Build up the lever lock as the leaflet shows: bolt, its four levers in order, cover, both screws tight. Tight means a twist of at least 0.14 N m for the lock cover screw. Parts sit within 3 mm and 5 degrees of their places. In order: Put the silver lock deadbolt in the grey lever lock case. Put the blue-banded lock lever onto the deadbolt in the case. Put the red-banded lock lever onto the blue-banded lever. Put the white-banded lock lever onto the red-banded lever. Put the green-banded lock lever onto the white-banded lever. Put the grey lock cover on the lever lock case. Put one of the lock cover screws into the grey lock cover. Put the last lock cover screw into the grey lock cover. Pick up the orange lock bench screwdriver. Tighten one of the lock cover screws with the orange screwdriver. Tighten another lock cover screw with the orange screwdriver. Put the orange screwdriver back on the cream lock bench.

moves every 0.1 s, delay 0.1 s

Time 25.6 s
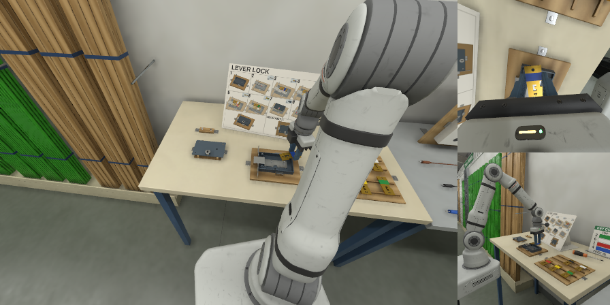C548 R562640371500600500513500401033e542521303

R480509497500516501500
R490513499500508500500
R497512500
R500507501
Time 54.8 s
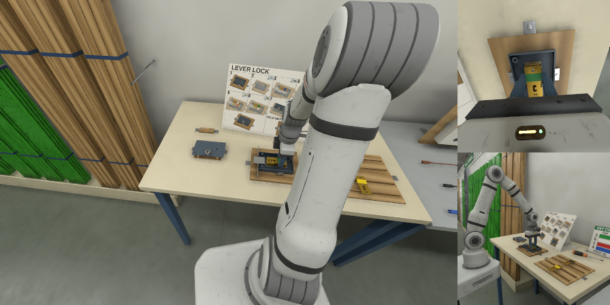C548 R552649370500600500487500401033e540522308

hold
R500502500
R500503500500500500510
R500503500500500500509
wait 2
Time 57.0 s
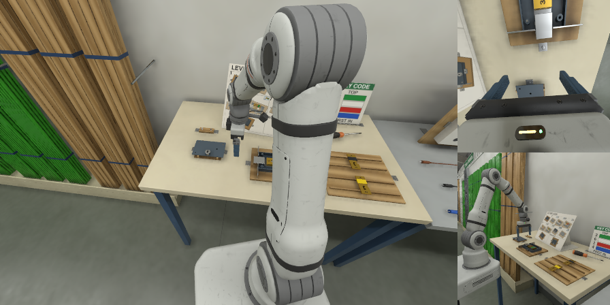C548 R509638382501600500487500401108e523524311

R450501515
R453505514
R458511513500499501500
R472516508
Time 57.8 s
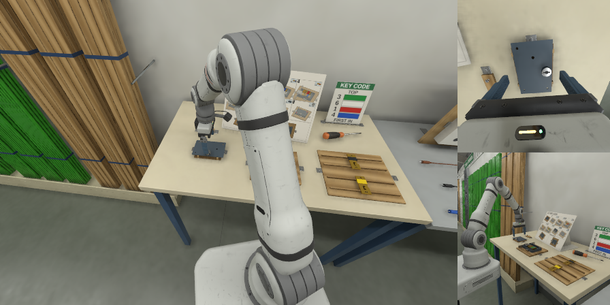C548 R478645391500600500487500401108e509532323

hold
R501500500
hold
hold
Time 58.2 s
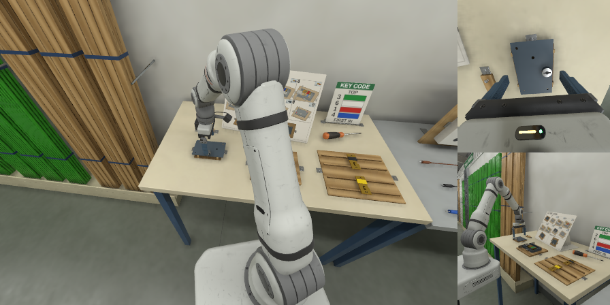C548 R478646391500600500487500401108e509533323

hold
R500504499
R500509499
R500513499
R500514500
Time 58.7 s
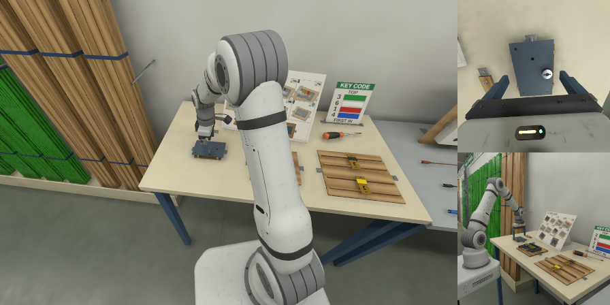C548 R478648391500600500487500401108e509533324

R500513500
R500510500
R500506499
hold
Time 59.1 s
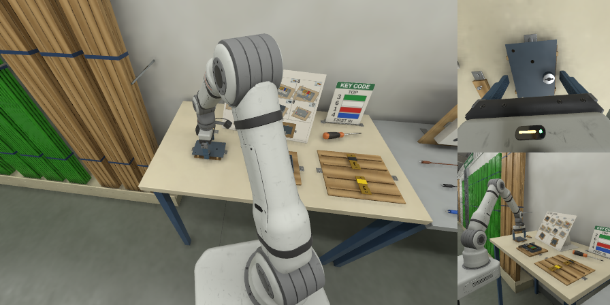C548 R478653391500600500487500401108e508535326

hold
R500499501501500500460
R500499501501500500460
R500500500500500500460
R500500500500500500460
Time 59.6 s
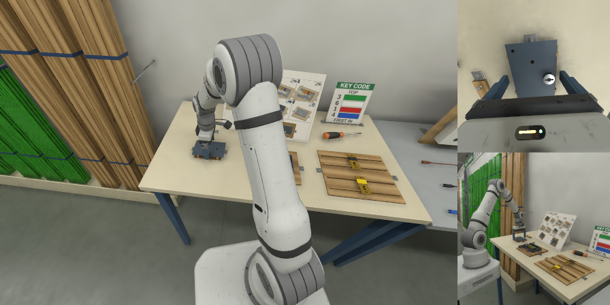C548 R478653391500600500487500401104e507535326

R500500500500500500460
R500499500500500500490
R500498500500500500490
R500493500500500500490
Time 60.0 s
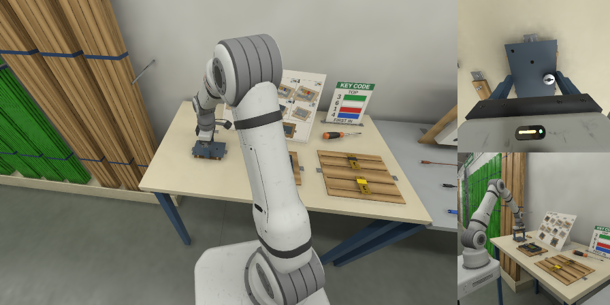C548 R478654391500600500487500401090e507535326

R501485499
R504472498
R511464496
R528472491
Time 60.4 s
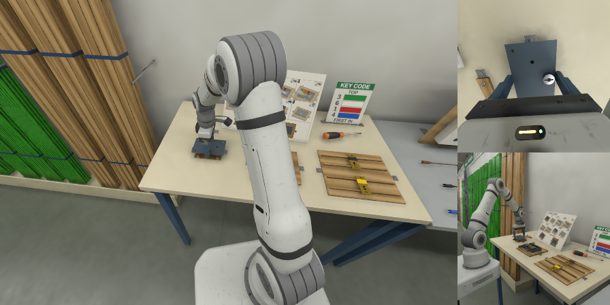C549 R479648391500600500487500401090e509533323

R544486486
R553496484
R553498483
R553499483
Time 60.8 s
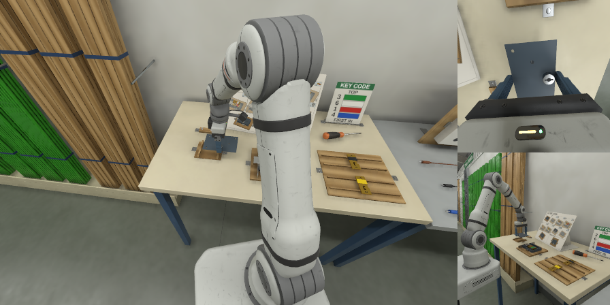C548 R494641386499600500487500401090e518526315

R553499483
R554499484
R553499483
R553499483
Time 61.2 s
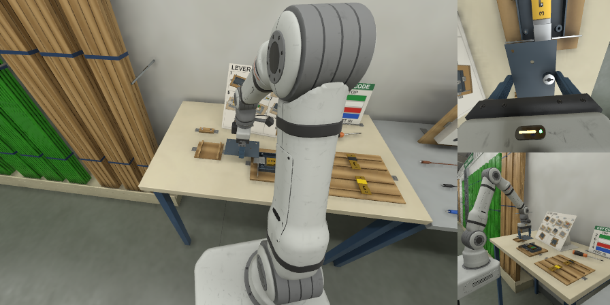C548 R514641380499600500487500401090e527522308

R553499483
R552500484
R547502486
R533509490
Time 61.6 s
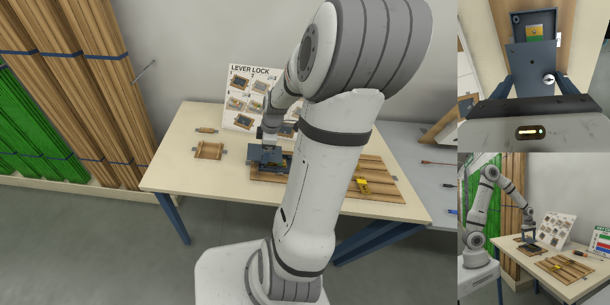C548 R538641373499600501487500401090e534520303

R518514494
R507513498
R502507500
hold
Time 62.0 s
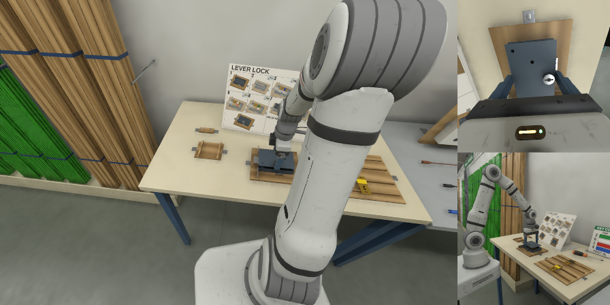C549 R548645370500600500487500401090e538521305

R500500500
hold
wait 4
R500501500
R500504500
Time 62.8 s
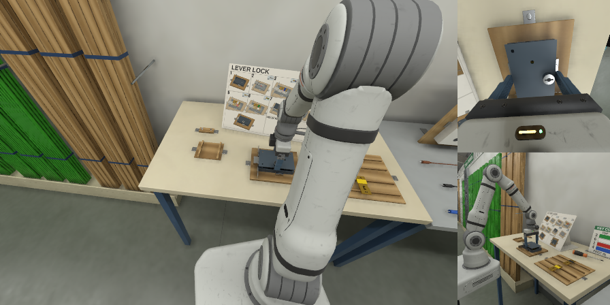C548 R548646370500600500487500401090e538521305

R500505500
R500504499
R500503499
R500503500
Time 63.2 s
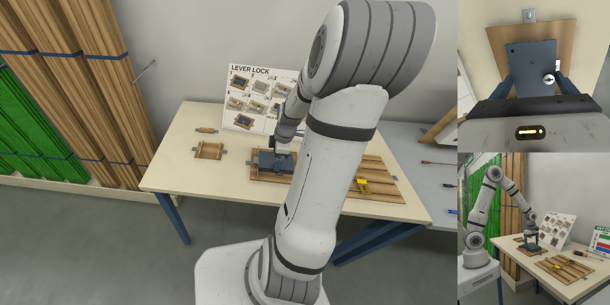C548 R548648370500600500487500401090e538522307

hold
R500500500
hold
hold
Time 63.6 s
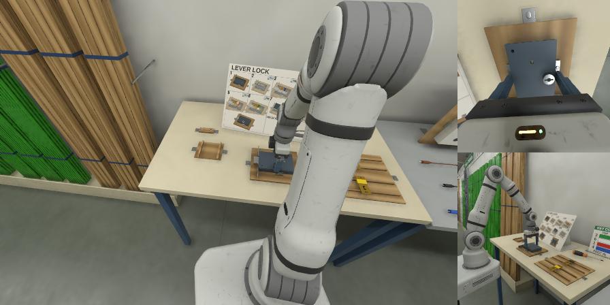C548 R548649370500600500487500401090e538522308

hold
hold
R500501500500500500511
hold
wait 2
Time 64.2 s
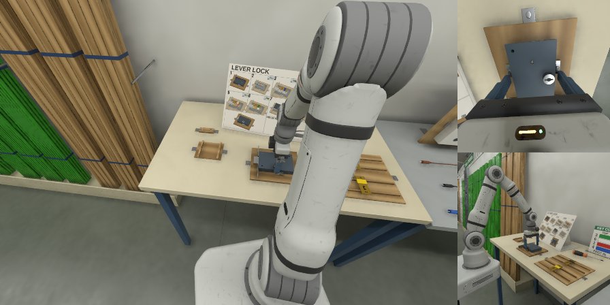C548 R548649370499600500487500401101e538522308

R500498500
R500493500
R500486500
R498475502500497499500
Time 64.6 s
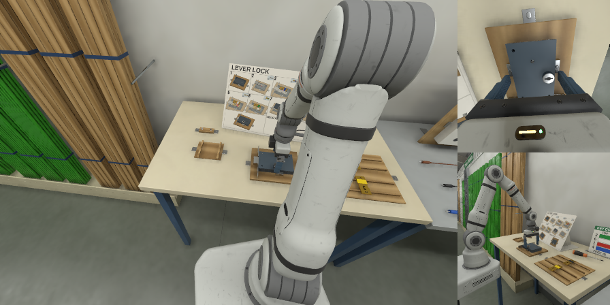C548 R548648370500600500487500401101e538522307

R493470506500492499460
R480478515500481500460
R468492524500469500460
R460500532500461500460
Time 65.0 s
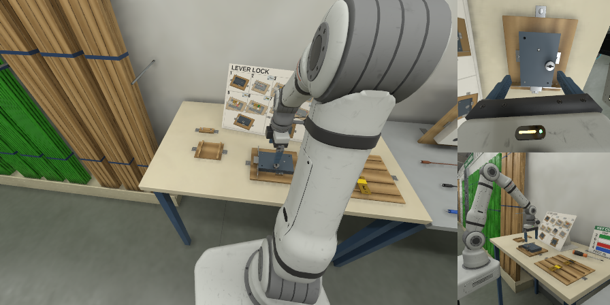C548 R542638375500600500507500400093e536520302

R457501534499457500460
R456500535499456500460
R456500535500456500460
R456500535500456500465
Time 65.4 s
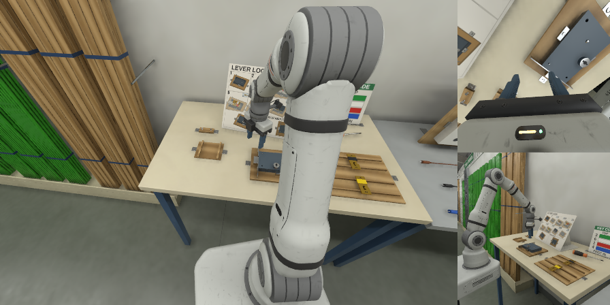C548 R524638388501600500563499423057e530524312

R456500534500456500500
R456500535500456501500
R456500535500456501500
R456500535500456500500
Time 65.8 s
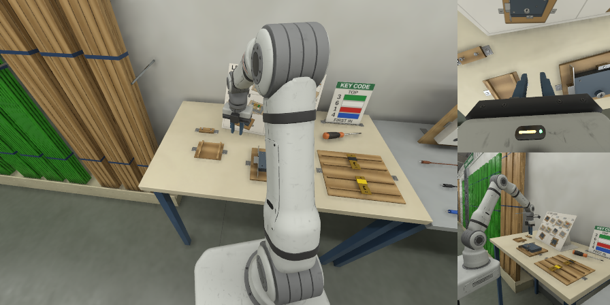C548 R506638403500600499597500476026e523530323

R455500534500456500500
R456500533500457500500
R459501532500460500500
R466506527501465500500
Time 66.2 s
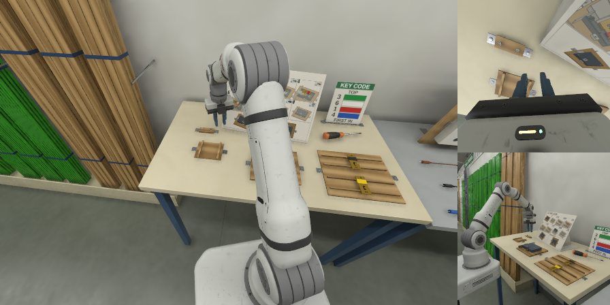C548 R487638417501600499593500538026e513540335

R473513521501473501500
R484518512500484501500
R494521506500493500500
R499516502
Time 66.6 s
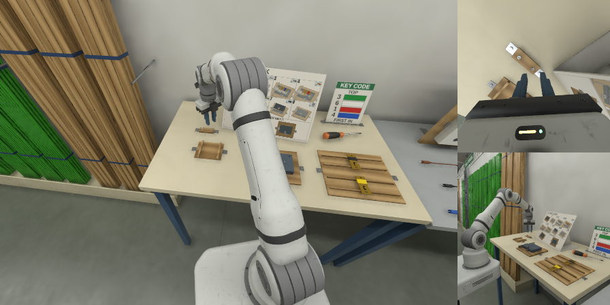C548 R478644424500600499575500566026e507550343

R500508500
R500502499
hold
R500500500
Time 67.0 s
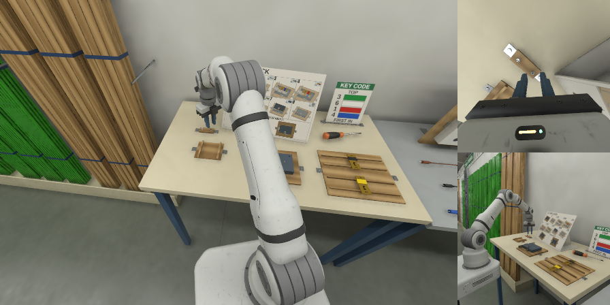C548 R477647424500600500574500567026e506552344

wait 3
R500503499
R499507499
R499511499
R499512500
